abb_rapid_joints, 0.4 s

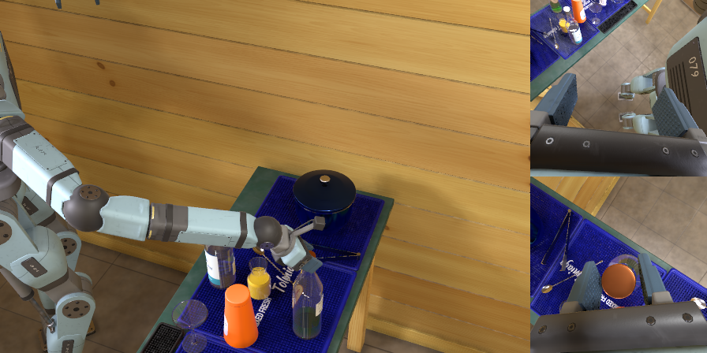R joints 60 64 -74 50 -79 34 -21, 705 -776 298, 65 -3 -76, -5 -100 0, 46. L joints 150 34 -124 127 1 33 -61, 360 20 720, -14 -76 -63, -99 17 2, 94. Torso joints 532. Camera 226 -1727 1475, 28 71 -65, 92 -38 -3
T_ROB_R: MoveAbsJ [59.9,63.6,-74.2,50.2,-79.1,34.0,-20.7], vmax, fine, tool0;
T_ROB_R: g_MoveTo 46.2;
T_ROB_L: MoveAbsJ [150.3,33.7,-124.4,126.7,0.7,33.0,-61.4], vmax, fine, tool0;
T_ROB_L: g_MoveTo 94.0;
Set_torso [532.4];

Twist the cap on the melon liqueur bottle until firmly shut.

T_ROB_R: MoveAbsJ [59.8,63.5,-74.0,50.0,-78.7,34.2,-21.0], vmax, fine, tool0;
T_ROB_R: g_MoveTo 6.2;
